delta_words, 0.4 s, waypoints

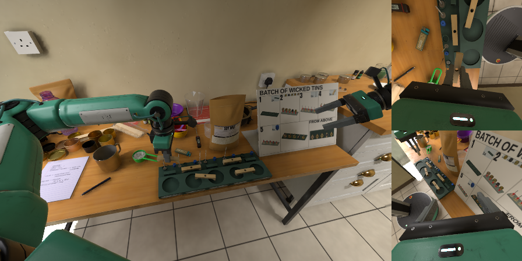R 449 292 443, -72 64 27, 35 0 94, 100. L -101 412 370, 0 100 0, -2 0 -100, 15. Base. Head 18 38. Camera 525, 0 62 79, 100 0 0

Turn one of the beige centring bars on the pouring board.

R right 1 tipaway 0 L left 3 down 19 away 2 ccw 13 close 15 B500500500 E499500
